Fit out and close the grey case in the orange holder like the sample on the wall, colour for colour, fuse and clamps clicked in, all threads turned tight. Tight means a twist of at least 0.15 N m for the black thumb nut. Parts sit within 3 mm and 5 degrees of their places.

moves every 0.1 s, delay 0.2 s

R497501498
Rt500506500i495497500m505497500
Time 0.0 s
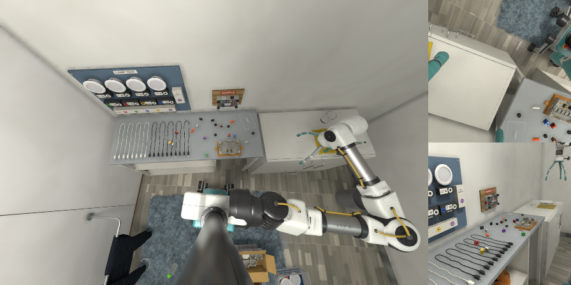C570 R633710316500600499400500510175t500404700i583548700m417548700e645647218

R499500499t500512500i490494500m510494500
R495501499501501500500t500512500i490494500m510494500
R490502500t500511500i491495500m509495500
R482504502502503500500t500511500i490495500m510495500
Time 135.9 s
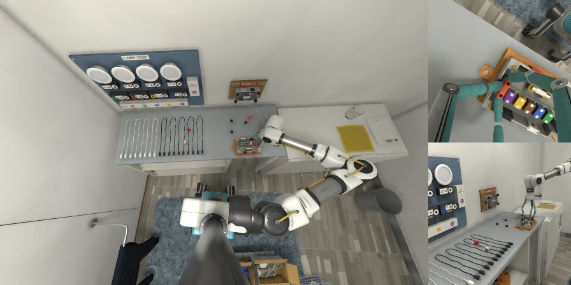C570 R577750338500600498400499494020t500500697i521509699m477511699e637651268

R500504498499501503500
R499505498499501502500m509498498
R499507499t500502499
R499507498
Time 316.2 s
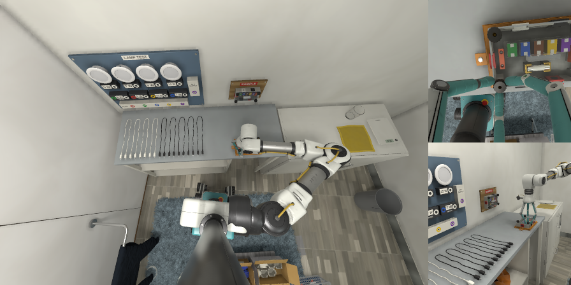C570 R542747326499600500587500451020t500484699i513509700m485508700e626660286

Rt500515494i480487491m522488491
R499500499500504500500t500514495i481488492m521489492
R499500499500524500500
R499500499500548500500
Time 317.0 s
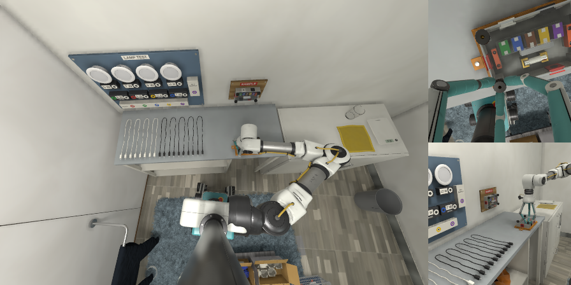C570 R542747326500600500564500423016t500486698i513507699m488508699e626662286

R500500498500577500500e494507506
R500501498500577499500
R499501498500577499500
R499501499500578499500
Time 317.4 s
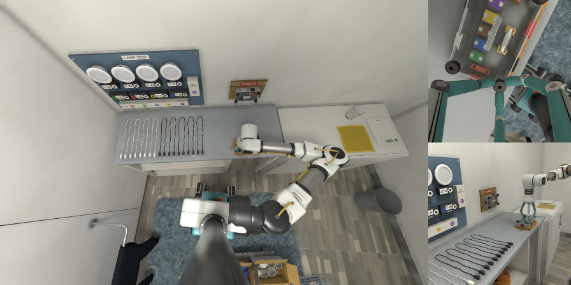C570 R542747326499600500482500402016t500486698i512507699m487507699e626664285

R499501498500578500500e494508506
R499501498500578500500
R499501498500577500500
R499501498500577500500i479490492
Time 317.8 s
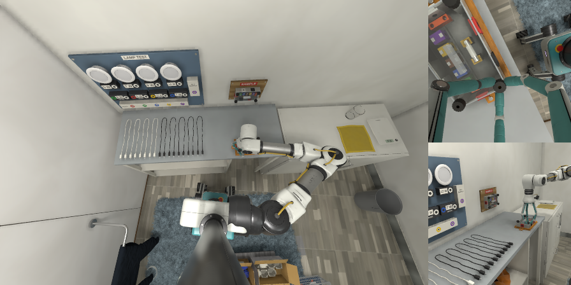C570 R542747326500600500413500451016t500486698i512507699m487507699e626667285

R499501498500577500500
R499501498500577500500e493509506
R499501498500577500500
R499501499500577500500
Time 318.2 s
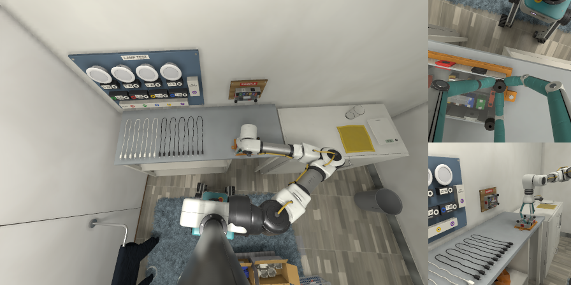C570 R542747326500600500406500535016t500486698i512508699m487507699e626670284

R499501499500578500500e493508506
R499501499500578500500
R499501499500578500500
R499501499500577500500
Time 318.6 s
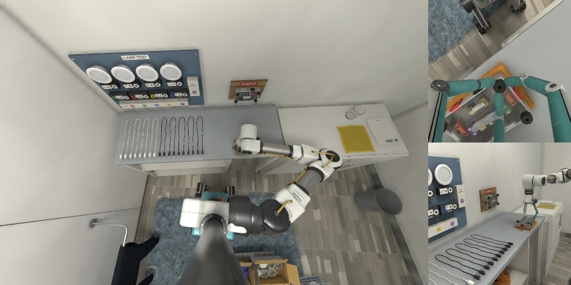C570 R542747326500600500467500594016t500486698i512508699m487507699e626672284

R500501499500577500500e494509505
R500501499500577500500t500510497i484493494m514490494
R500501499500577500500t500503499i495498498m505497498
R500501499500570500500t500499500i501500500m499500500
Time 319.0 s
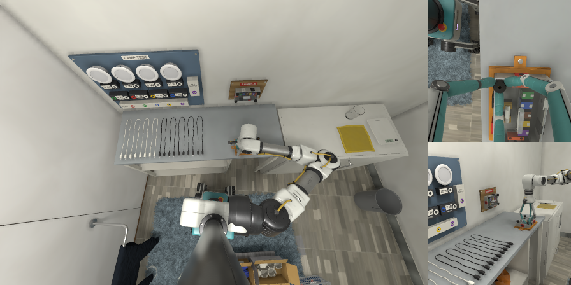C570 R542748326500600500552500586016t500486698i512508699m487507699e626676283

R500501499500529500500t500499500i501501500m499501500
R499501498500482500500t500499500i501501500m498501500e495497508
R499501498500446500500
R499500498500430500500
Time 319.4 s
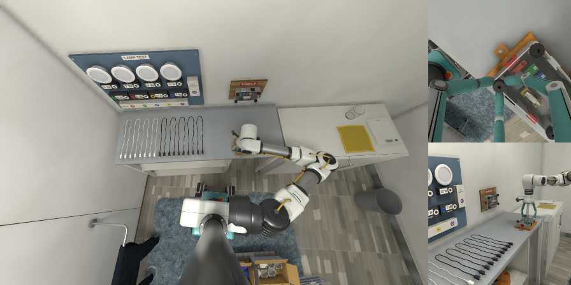C570 R542748326500600500596500528020t500484699i514508699m486508699e625678282

R500500499500424500500
R500500499500423500500e495491510
R500501499500423500500t500501500
R499500498501423500500
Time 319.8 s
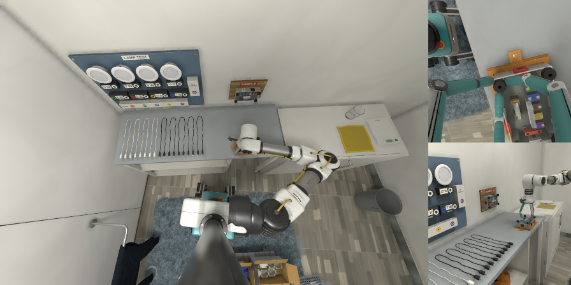C570 R542747326499600500557501582021t500483698i514509699m484508699e626675283

R499500498500423500500
R499500498500423500500e495491510
R499500499500423500500
R500501499501423500500
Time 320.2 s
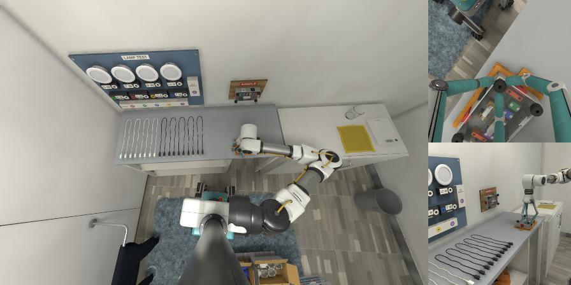C570 R542747326500600500474500596021t500484699i514509699m484508699e626673284

R500500499501423500500
R500501499501423499500t500501499e494492510
R499500499500423499500
R499501499500422499500
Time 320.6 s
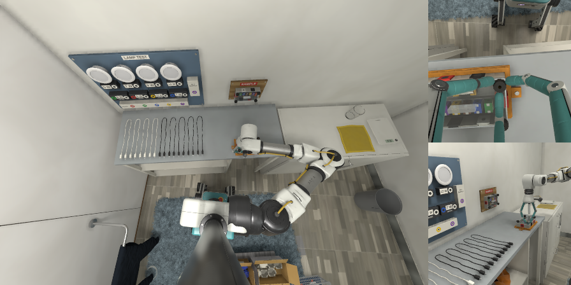C570 R542747326500600500409500542021t500484699i514509699m484508699e626670284

R499501499500422500500
R499501498500423500500e496491508
R499501498500423500500
R499500499500423500500
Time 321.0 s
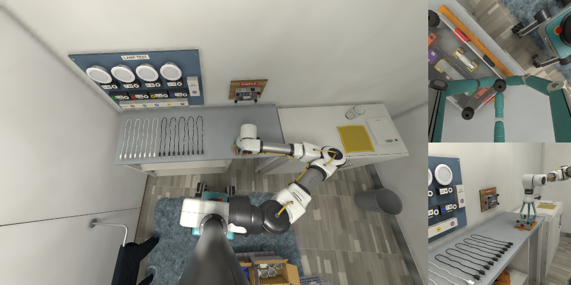C570 R542747326500600500410500457021t500484698i514509699m484508699e626667285

R499501498500423500500
R500501499500423500500
R500501498501423500500t500500501e494493508
R500501498501423500500t500496502i499499501m502500501
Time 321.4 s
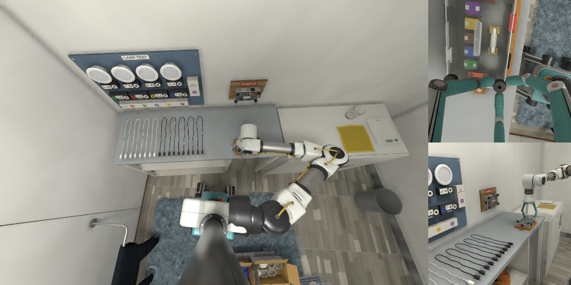C570 R542747326500600500475500403021t500484698i514509699m484508699e626664285

R499501498501423500500i497497500m504499500
R499501498500427500500i496497500m504498500
R499501499500447500500t500499500i495497500m505497500
R499500499500470500500t500504499i496497499m504498499
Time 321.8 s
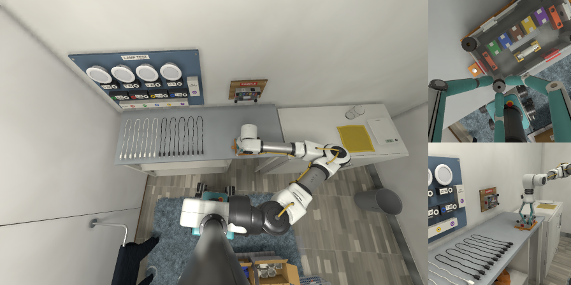C570 R542747326500600500558501419022t500481700i514508700m485508700e626662286

Rt500511497i488492495m512494495
R499501499t500516495i481487491m520490491
Rt500515495i480486490m521489491
Rm521490491
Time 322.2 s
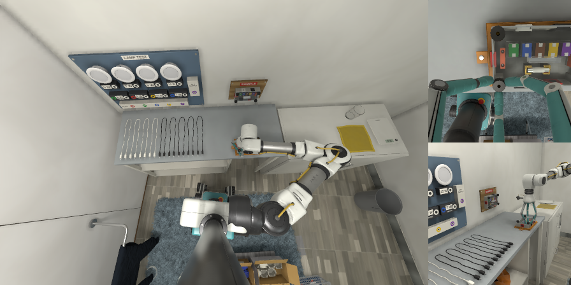C570 R542747326499600500589501454018t500483699i511509700m487506700e626661286

R499501499500513499500t500514495m521491491
R499501499500537499500e494502508
R499501499500558500500
R499500499500571500500
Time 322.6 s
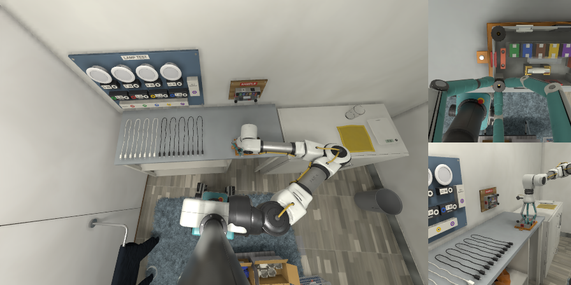C570 R542747326499600500588500452016t500484699i510509699m487505699e626661286

R499501499500575500500
R498501499500577500500e494507507
R498501499500577499500i479488491m519488492
R499501499500577499500
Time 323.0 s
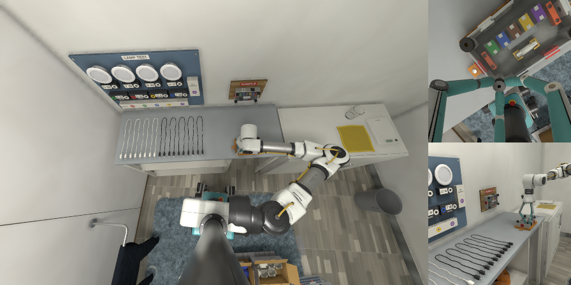C570 R542747326499600500535500406016t500485698i512508700m488507699e626663286

R499501499500577500500
R499501499500577500500
R499501499500577500500e494508506
R499501500500577500500i478489490
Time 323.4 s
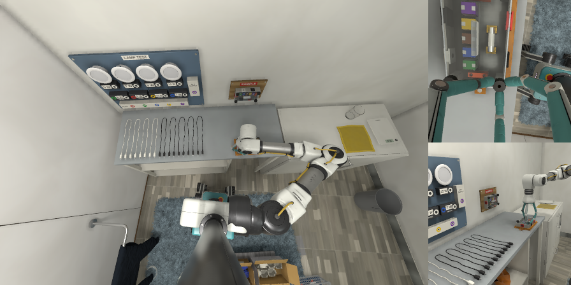C570 R542747326500600500451500413016t500485698i512508700m488507699e626665286

R499501500500577500500
R499501500500577500500
R499501500500578500500e492510507
R500501500500578500500
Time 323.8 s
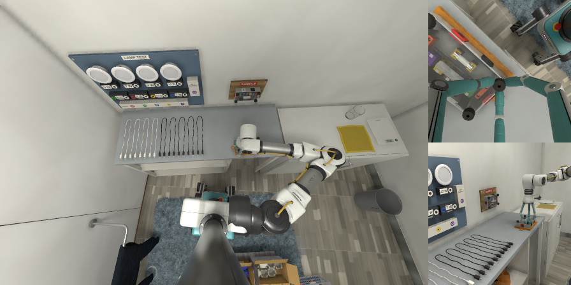C570 R542747327500600500402500482016t500485698i512508699m489506699e626668285

R500501499500577500500
R500501499500577500500e493508506
R500501499499577500500
R500501499500577500500
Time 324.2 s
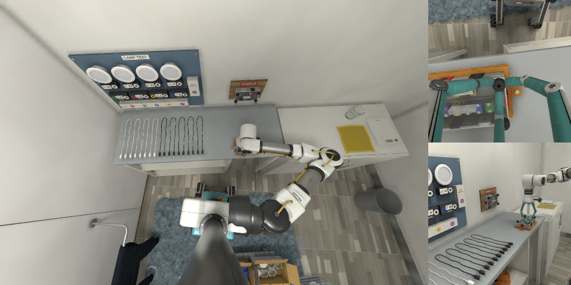C570 R542747327500600500423500564016t500484698i511508699m488506699e626671285

R500501499500577500500
R500501499500577500500e493509505
R500501499500577500500
R500501498500578500500i478490491m519490492
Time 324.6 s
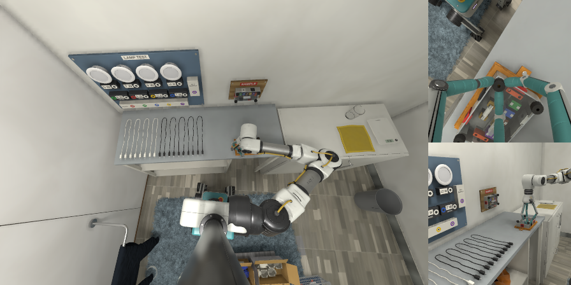C570 R542747327500600500500500600016t500484698i511508699m488506699e626674284

R500501498500578500500t500507498i489495496m510495496
R499501498500577500500t500499500i501500500m501500500e493510505
Rm500501500
R499501498500505499500t500498500i502501500m499501500
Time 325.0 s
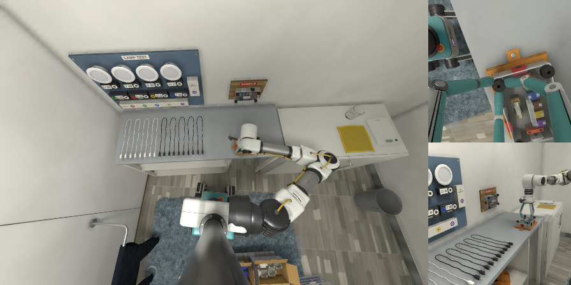C570 R542748327499600500577501564016t500484698i511508699m487506699e626677283

R499501498500461500500
R498501498500435500500
R498501499500426500500e496491510
R499501499500424500500t500502500
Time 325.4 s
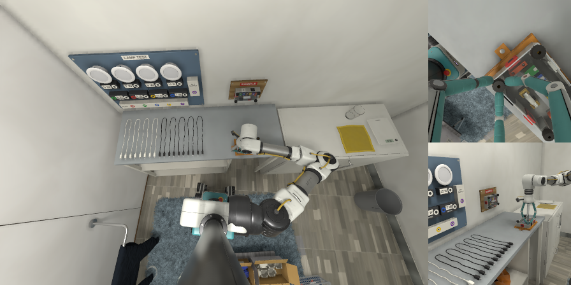C570 R542747326500600500590500543021t500482698i513509699m486507699e625677283

R499500499500424500500
R499500499500423500500
R499501498500423500500e495491510
R499501499501423500500t500501500
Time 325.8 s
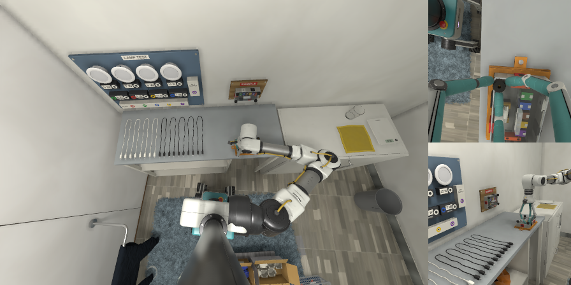C570 R542747326500600499528501596021t500483698i513510699m485507699e626674283

R499501499501423500500
R499501499500423500500
R500501499500423499500
R499501498500423499500e495490510
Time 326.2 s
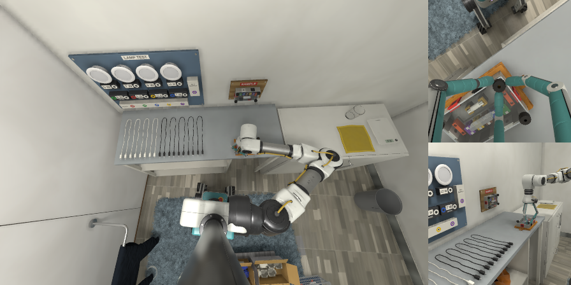C570 R542747326500600500445500583021t500483699i513510699m485507699e626671284

R499501498500423500500t500502499
R499500498500423500500
R500501499500423500500t500501500
R500501499500423500500t500501500
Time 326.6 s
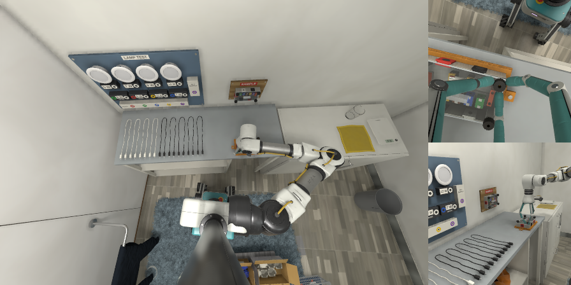C570 R542747326500600500401500511021t500483699i513510699m485507699e626668285

R499501499500423500500e496493508
R499501499501423500500
R499500499501423500500i499499500
R500501498501423500500i499498500
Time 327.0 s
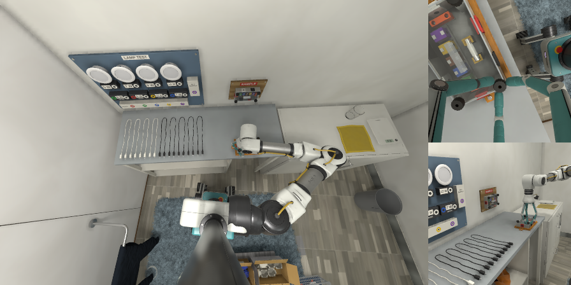C570 R542748326500600500428500431020t500484698i514510699m485507699e626666285

R500500499500423500500e494491509
R500501499500423500500
R499501499500423499500i499498499
R499501498501423500500i499498499
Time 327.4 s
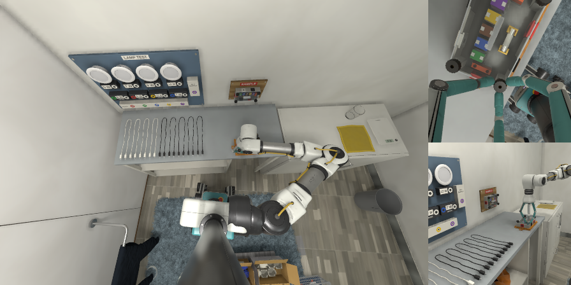C570 R542747326499600500507500400020t500484698i513510700m485507699e626664286

R499501498500436500500
R500501498500459500500
Rm502500499
Rt500499500
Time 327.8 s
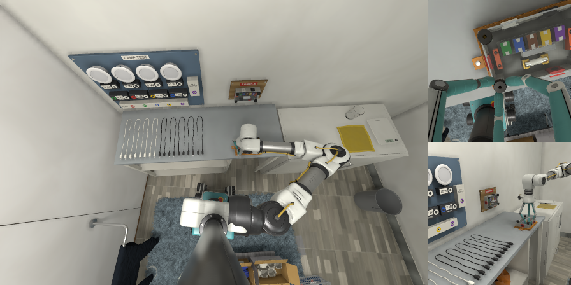C570 R542747326500600500579500439020t500484698i513509699m485507700e626661286

hold
hold
R499501499500501500500t500500501i501498500m501502500
R499501499500503500500t500502501i501499500m500502500
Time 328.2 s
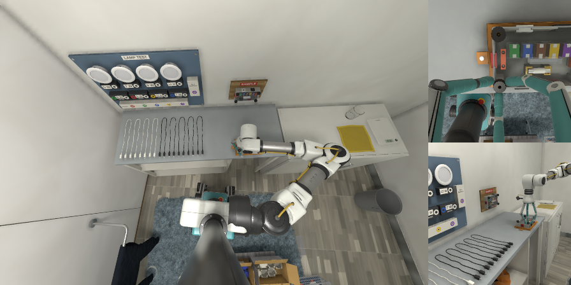C570 R542747326500600500588500453021t500483698i513509699m485507699e626661286

R499501499500507500500t500503501e494498508
R499501499500515500500t500504500
R500501499500533500500t500501500i499499500m501500500
R500501498500552499500t500508497i489493496m511494496
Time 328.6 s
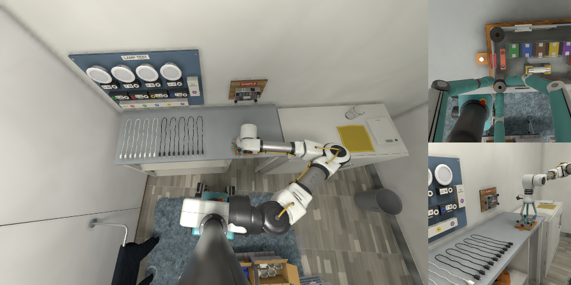C570 R542747327499600500586500449021t500485700i515509699m485509699e626661286

R500501498500565499500t500511495i483490493m516490494
R500501498500571499500t500510496i486493495m513491495
R499501498500573500500t500512496i483493494m515490494e494508506
R500501498500574500500t500514495i480492492m517489493
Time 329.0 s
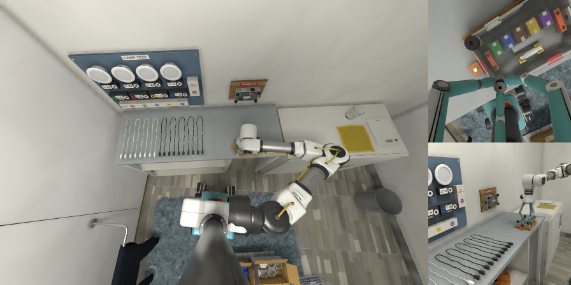C570 R542748327500600500545500411017t500487698i513506699m487509699e626662286

R499501498500574500500i479491492m517488493
R499501499500574500500t500514495m518488493
R499501499500574499500t500515495i479490492m518487492e493507508
R499501499500574499500t500516494i477489490m520487491
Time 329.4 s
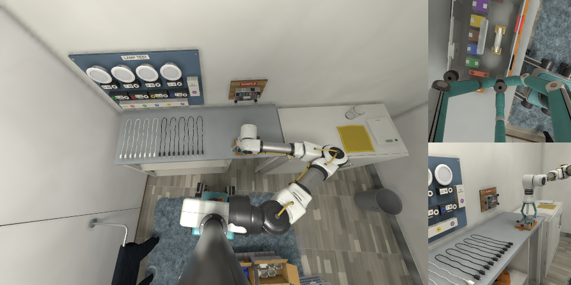C570 R542748326500600500464500407016t500487698i513507699m487508698e626665285

R499501499500574499500t500518493i474488489m522485490
R499501499500574500500t500519493i472487488m524484489
R499501499500574500500t500520492i471487487
R499501499500574500500e494508506
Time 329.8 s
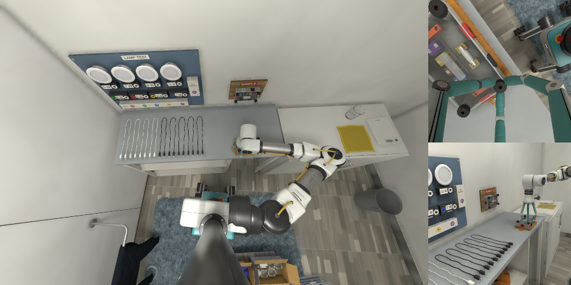C570 R542748326500600500406500465016t500487698i513507699m488508698e626667285

R499501499500574500500m524484488
R498501499500571500500
R499501499500557500500
R499501499500541500500
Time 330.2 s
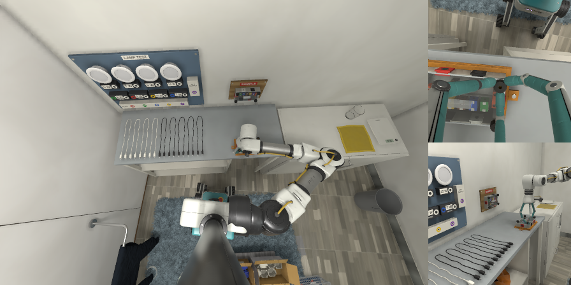C570 R542748326500600500411500546015t500487698i513507698m488508698e626670285

R499501499500529499500
R499501500500524499500
R499501500500522499500
R499501500500521500500e494500507
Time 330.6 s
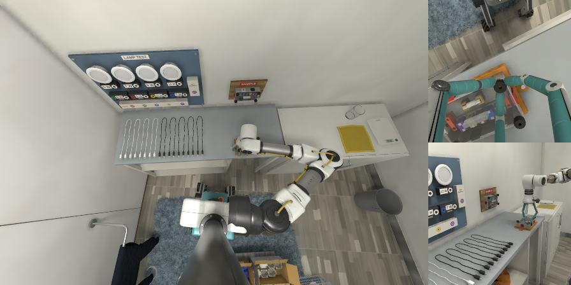C570 R542748326500600500443500582015t500487698i513507698m488508698e626672284

R499501499500521500500
R499501499500521500500t500520493i471488488
R499501499500521500500
R499501500500521500500
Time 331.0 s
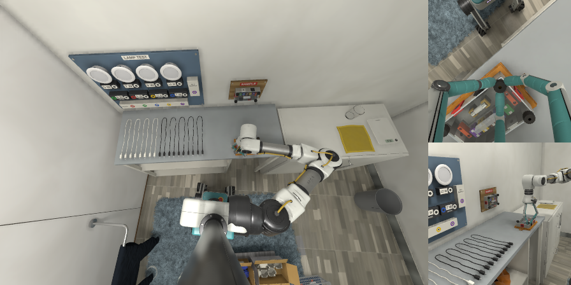C570 R542748326500600499464501593015t500487698i513507698m488508698e626672284

R499501499500521500500
R500501499501521500500
R500501499501520500500
R500501499500520499500
